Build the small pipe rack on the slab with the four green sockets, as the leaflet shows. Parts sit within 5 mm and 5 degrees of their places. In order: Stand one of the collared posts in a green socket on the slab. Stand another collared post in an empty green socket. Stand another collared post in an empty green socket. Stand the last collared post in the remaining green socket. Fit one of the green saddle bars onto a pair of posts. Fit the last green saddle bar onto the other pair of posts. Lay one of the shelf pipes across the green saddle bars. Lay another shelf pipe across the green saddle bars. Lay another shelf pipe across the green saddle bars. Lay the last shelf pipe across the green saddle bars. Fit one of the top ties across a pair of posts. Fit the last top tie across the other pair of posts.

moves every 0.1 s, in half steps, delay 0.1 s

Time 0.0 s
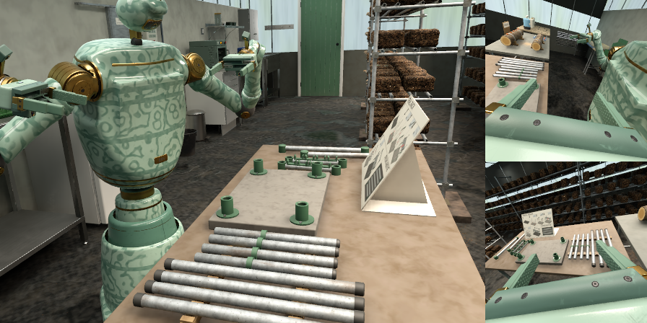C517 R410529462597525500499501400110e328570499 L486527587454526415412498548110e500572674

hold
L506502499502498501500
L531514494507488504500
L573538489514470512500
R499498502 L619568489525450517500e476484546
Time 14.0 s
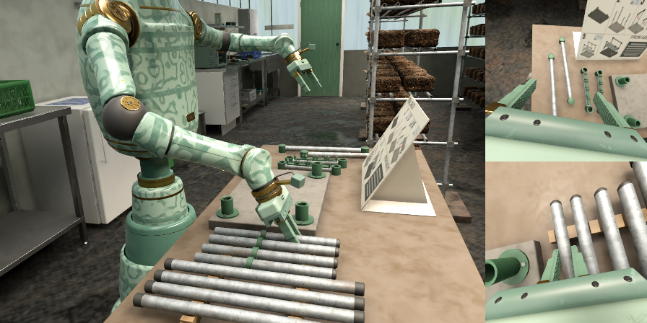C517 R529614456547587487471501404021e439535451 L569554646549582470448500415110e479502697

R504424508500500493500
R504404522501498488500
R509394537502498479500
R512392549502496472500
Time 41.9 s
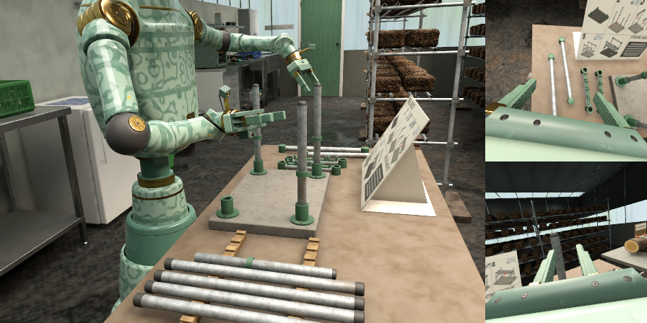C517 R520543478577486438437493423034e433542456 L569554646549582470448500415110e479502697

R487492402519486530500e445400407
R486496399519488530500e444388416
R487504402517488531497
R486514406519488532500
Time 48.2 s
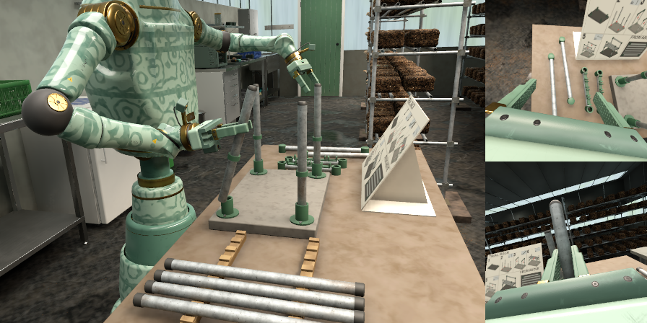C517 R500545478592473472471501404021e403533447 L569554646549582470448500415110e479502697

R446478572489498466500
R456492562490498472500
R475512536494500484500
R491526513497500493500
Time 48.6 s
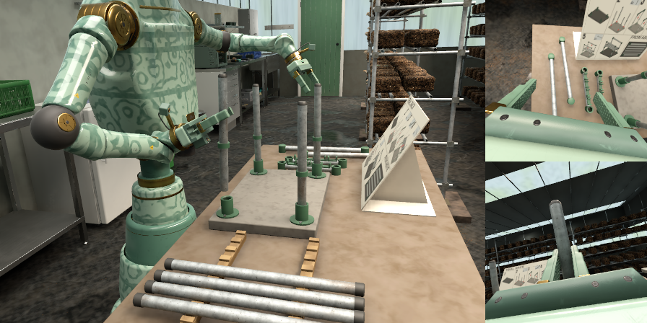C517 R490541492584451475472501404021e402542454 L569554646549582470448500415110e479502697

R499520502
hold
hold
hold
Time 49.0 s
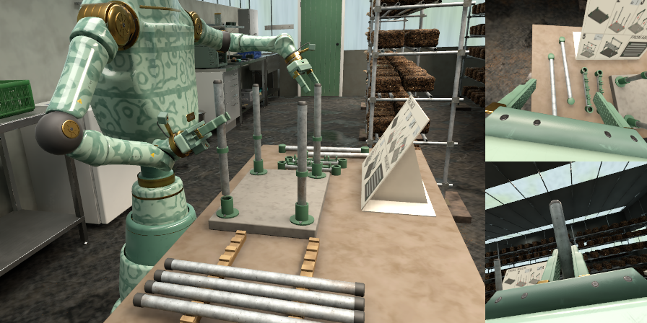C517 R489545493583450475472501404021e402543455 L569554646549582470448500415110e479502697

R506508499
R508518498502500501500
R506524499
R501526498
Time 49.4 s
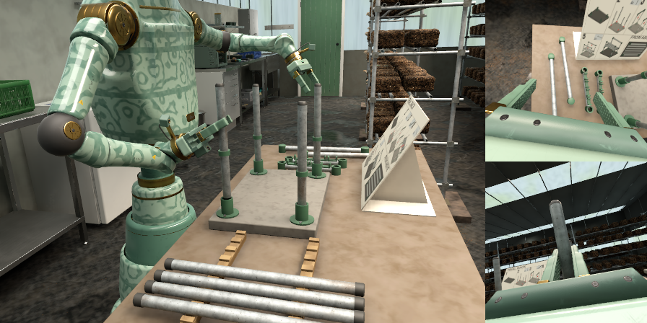C517 R491548493583450475472501404022e402544457 L569554646549582470448500415110e479502697

R500536500
R499544502
R499538502
R500528500
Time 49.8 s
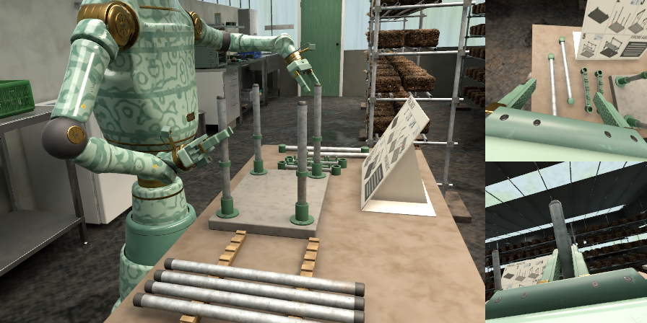C517 R491556493583450475472501404022e402547460 L569554646549582470448500415110e479502697

R500516500
R500506500
hold
hold
R500504500502500501523
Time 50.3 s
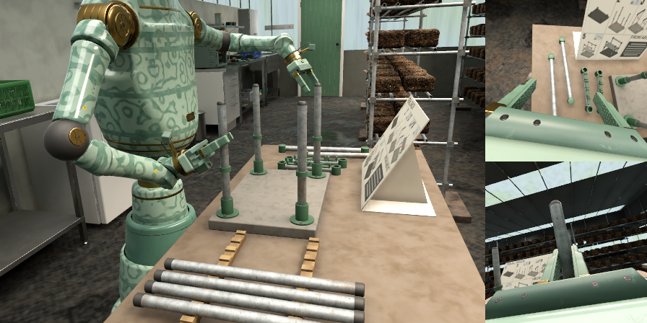C517 R491558493583450475472501404021e403548461 L569554646549582470448500415110e479502697

hold
hold
hold
R489498502
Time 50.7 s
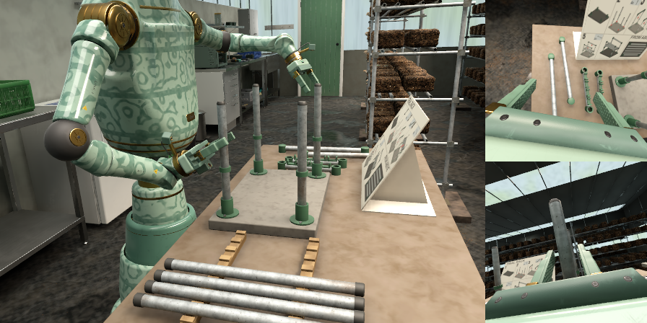C517 R491558493583451475472501404044e403548461 L569554646549582470448500415110e479502697

R470498509
R444502511499500502500e473488494
R419508508501500503500e460482492
R425518483503502509500
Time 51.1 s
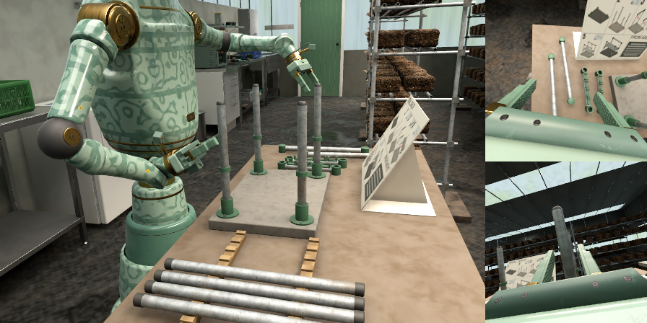C517 R480559494584452475472501404044e397546460 L569554646549582470448500415110e479502697

R453532444508502520500
R495532415511504527500
R535518403513506531500
R561504403514506533500
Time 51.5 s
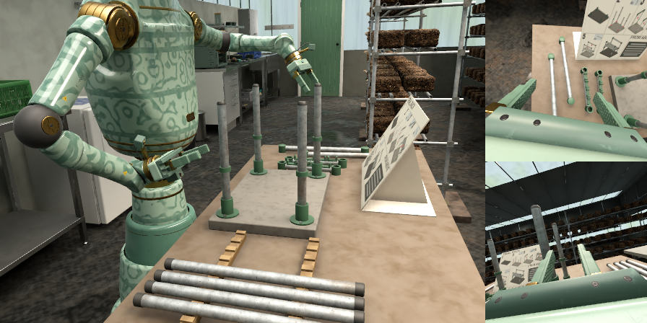C517 R477565479590470470469502405044e392536452 L569554646549582470448500415110e479502697

R570498407514506533500
R573496410512506532500
R574494412512506532500
R574494412514506533500
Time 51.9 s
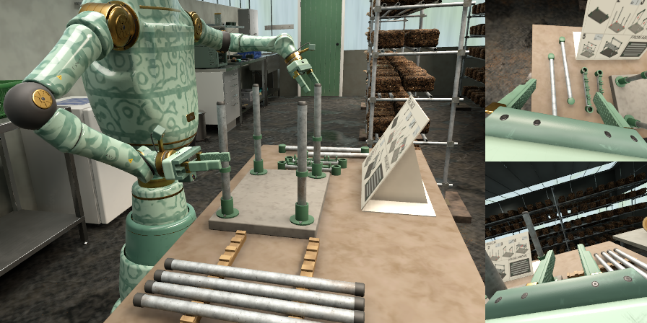C517 R493564460593494464465503407044e397523442 L569554646549582470448500415110e479502697

R574500412512506535500
R574506412512506535500
R572512411512506532500
R572518411512504532500
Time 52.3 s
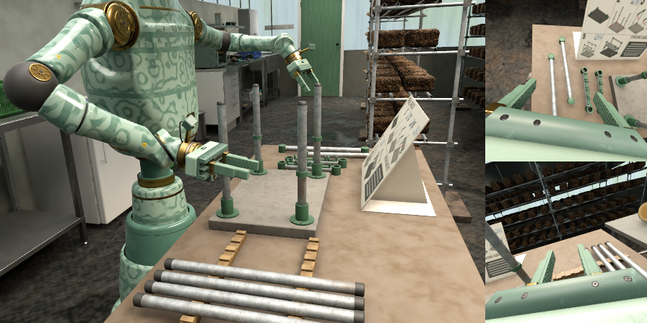C517 R508565441590520461460503408044e403515437 L569554646549582470448500415110e479502697

R570526412514504533500
R563530417512506532500e551498493
R558534426511504529500
R547530442509502523500
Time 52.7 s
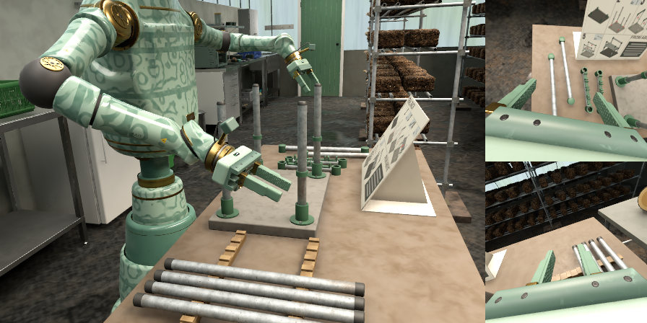C517 R522571424582542461457501410044e413515436 L569554646549582470448500415110e479502697

R531522458506502516500
R517512475503502509500
hold
R501502498
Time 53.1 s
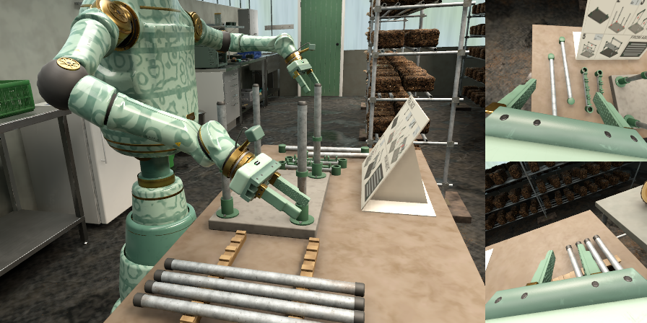C517 R526575418578550462456501410044e418516436 L569554646549582470448500415110e479502697

hold
hold
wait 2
B500493500
B500482500
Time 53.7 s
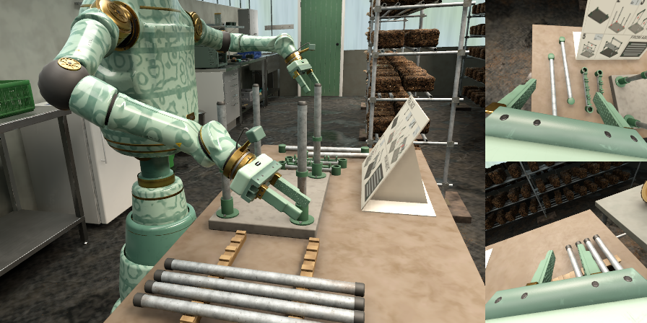C517 R526574417578550462456500410044e418516435 L569554646549582470448500415110e478502696

B501469500
B501460500
B501453500
B500451500
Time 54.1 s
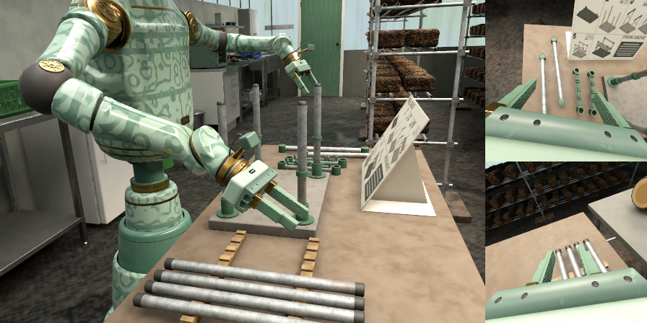C517 R522575401578550462456501410044e414516420 L565554630549582470448500415110e474502681

R499498502 B501453500
B501458500
B501466500
B500477500
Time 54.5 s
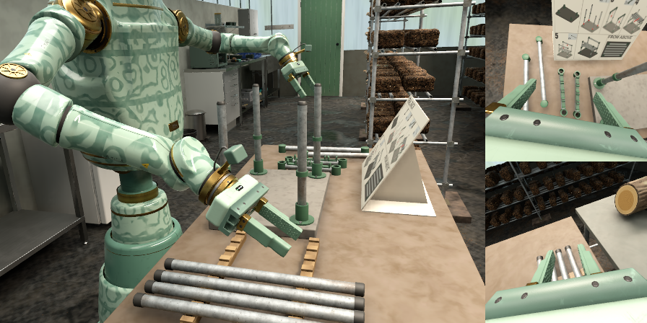C517 R517575384578550462456501410044e409516403 L560554612549582470448500415110e469502664

hold
hold
hold
hold
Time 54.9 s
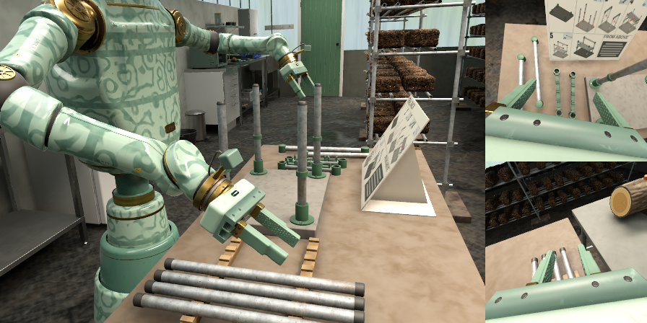C517 R517574383578550462456501410044e409516401 L559554611549582470448500415110e469502661

hold
hold
hold
hold
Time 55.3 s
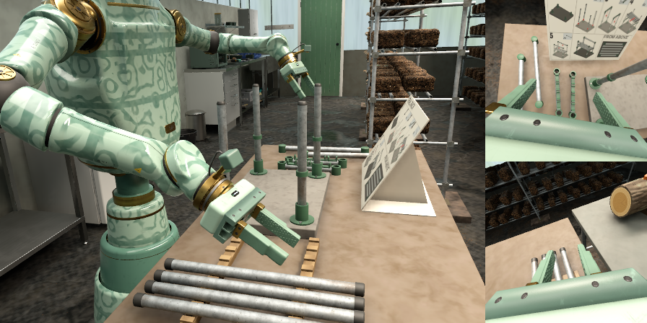C517 R517575382578550462456501410044e409516401 L559554611549582470448500415110e469502661

hold
hold
L509504494502496504460
L521514487503492509460
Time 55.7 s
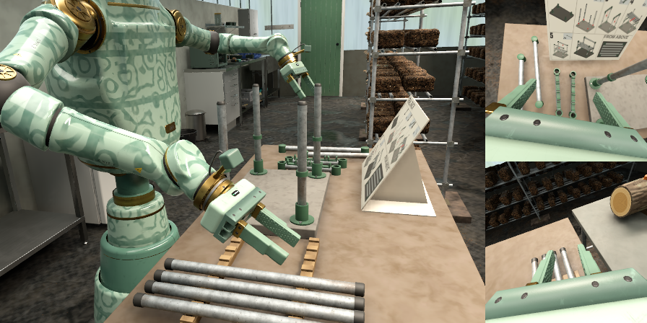C517 R517575382578550462456501410044e409516401 L560554610548583471449500414093e470504661

L519546486506488516460
L509580494510486521481
L500600500512482525500
L498604503512482525500
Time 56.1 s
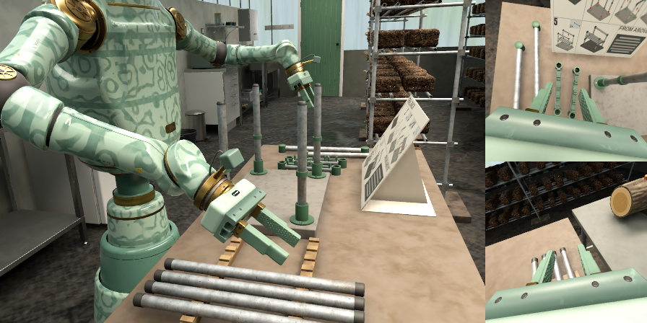C517 R517575382578550462456501410044e409516401 L562569609538590481458499409051e477516653

L495606504510482524500
L495604504510482524497
L499594502509484518500
L503580499507490514500
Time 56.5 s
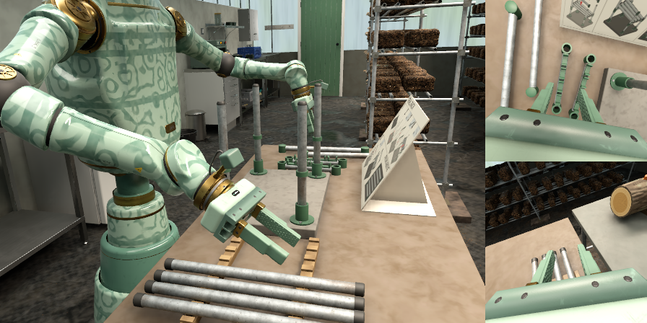C517 R517575382578550462456501410044e409516401 L562591609524597492469499405048e483526643

L503558499
L503536499502498501500
L503516499
hold
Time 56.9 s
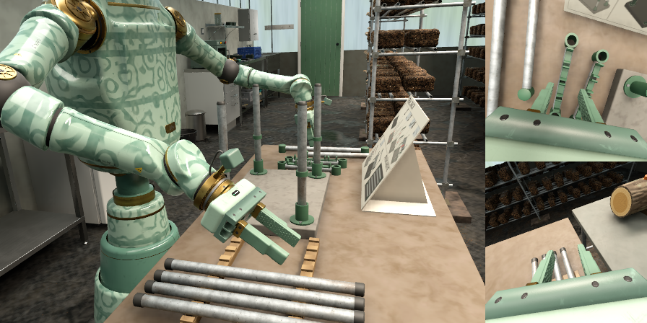C517 R517575382578550462456501410044e409516401 L562600609521598494471500404048e485530639

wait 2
L499500502
L499502502
L499512504
L498524506
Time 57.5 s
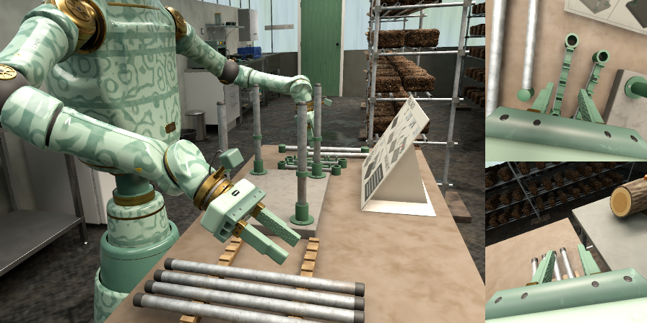C517 R517575382578550462456501410044e409516401 L562600609521597494471500404048e485530638

L498532506502500501500
L500536507
L504538505
L507540500
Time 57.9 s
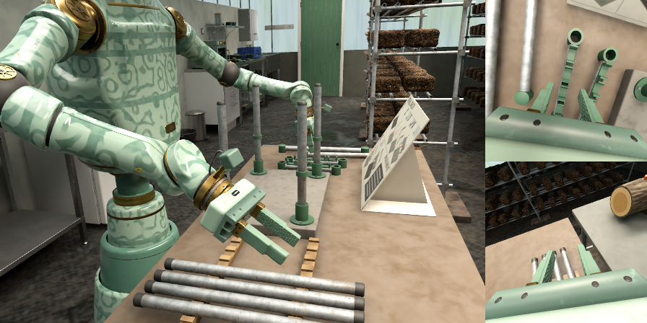C517 R517575382578550462456501410044e409516401 L562608611521598495471501404048e486533635

L508542498
L509542497
L509536497500500500500
L507526497
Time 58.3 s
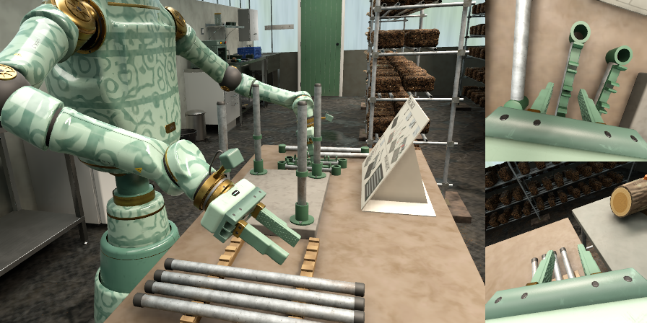C517 R517575382578550462456501410044e409516401 L564617611520598494471500404048e488537629

L503514499
hold
hold
L499498502500500500460
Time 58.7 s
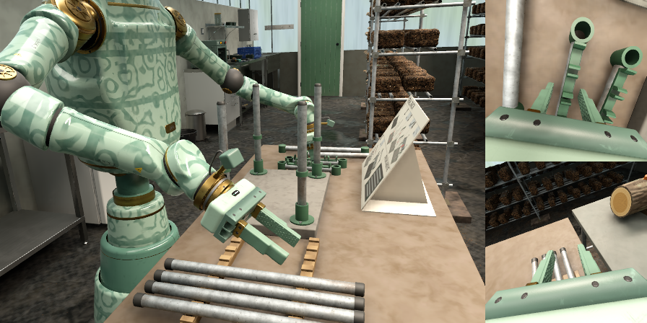C517 R517575382578550462456501410044e409516401 L565619610520598494471500404048e489537627

L499498502500500500460
L500500500500500500460
L500500500
hold
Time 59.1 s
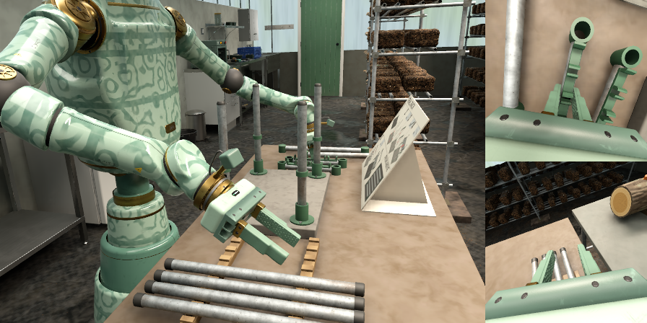C517 R517575382578550462456501410044e409516401 L565619610520598494471501404022e489537627

hold
L497478501e493498510
L497454501
L500424500
L501404498
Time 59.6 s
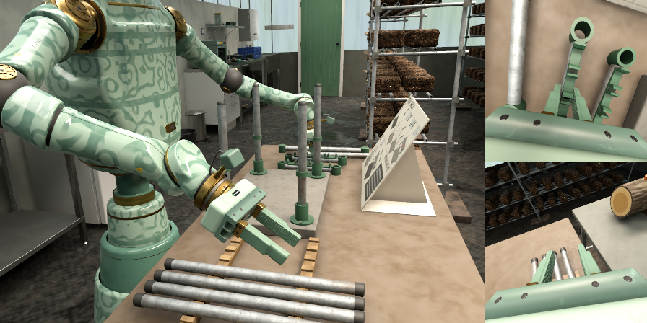C517 R517575382578550462456501410044e409516401 L564613610520598495471501404022e487535632

L504390498
L505384496
L506384495
L506384492
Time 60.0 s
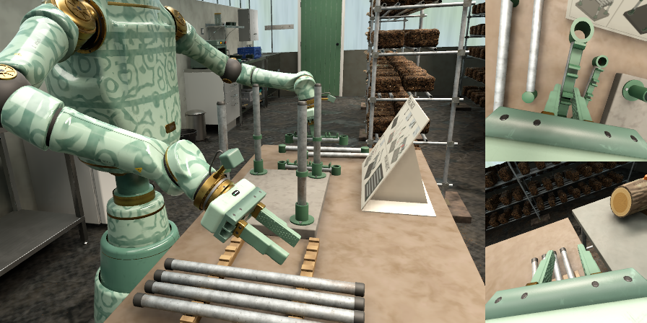C517 R517575382578550462456501410044e409516401 L566591610521598495472501404022e488525640

L502384489
L497382486e513458513
L489386478
L480388469
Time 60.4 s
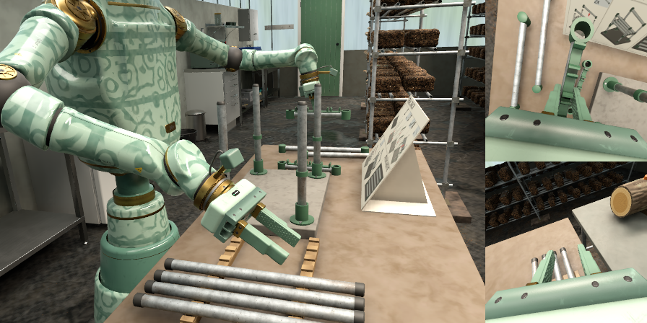C517 R517575382578550462456501410044e409516401 L566567607521598495472501404022e491515643

L469396460
L458402452
L448414445
L439422440
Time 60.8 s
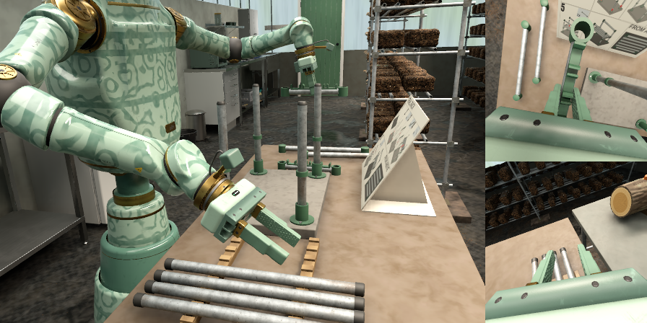C517 R517575382578550462456501410044e409516401 L559546598521598495472501404022e492508645

L437430433
L435436429e522468489
L434444423e527464482
L432454422e529460479
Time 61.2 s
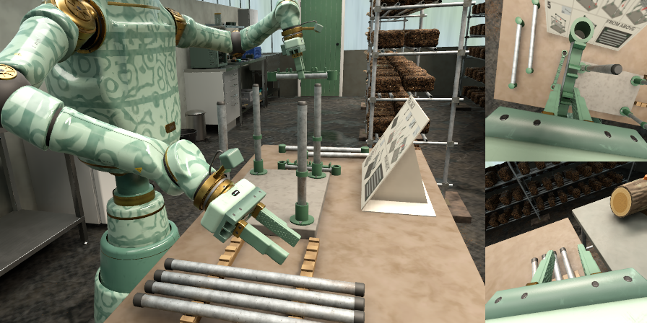C517 R517575382578550462456501410044e409516401 L546533584521598495472501404022e497502643

L440474425e530472474
L450496435e527486470
L469514460e514500483
L487524484
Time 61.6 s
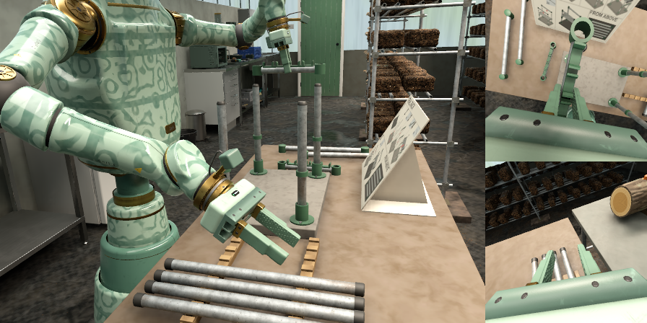C517 R517575382578550462456501410044e409516400 L535529570521598494472501404022e501498638

L498518499
L499504502500500500500
hold
hold
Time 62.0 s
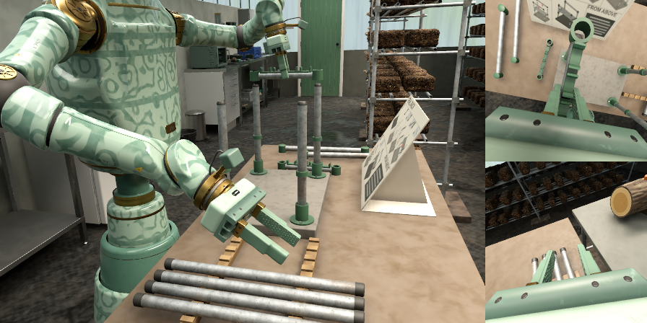C517 R517575382578550462456501410044e409516401 L534533569520598494472500404022e501499638

hold
hold
L501508498
L505520496
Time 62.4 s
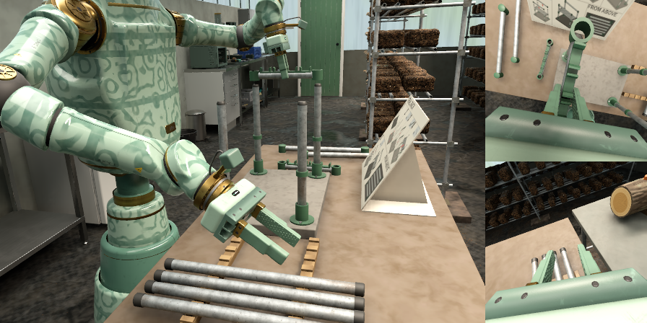C517 R517575382578550462456501410044e409516400 L534533569521598494472500404022e501500638

L502528497
L501532498
L499546502
L499564502
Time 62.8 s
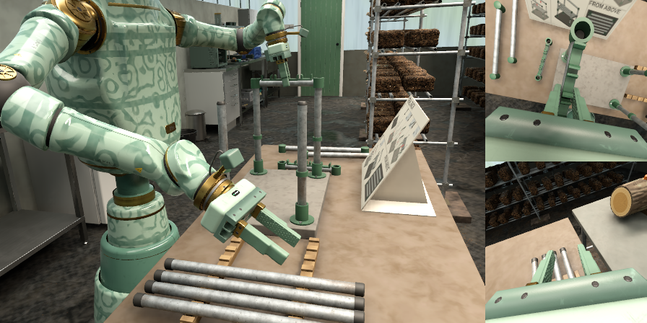C517 R517575382578550462456501410044e409516400 L535541568520598494472500404022e500504638

L500580500
L500592500
L500598500
L500596500
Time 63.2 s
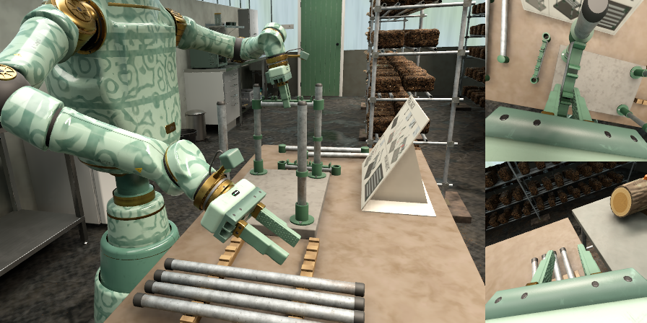C517 R517575382578550462456501410044e409516400 L535561569520598495472500404022e497513638

L500582500
L500566500
L498546499
L498530499
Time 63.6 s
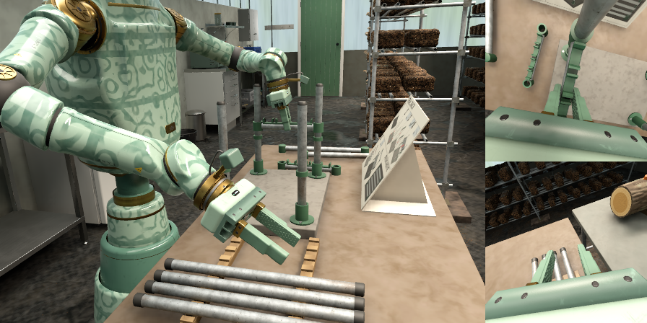C517 R517575382578550462456501410044e409516400 L535576569521598494472500404022e494519638

L500514500
hold
hold
hold
L500502500500500500523
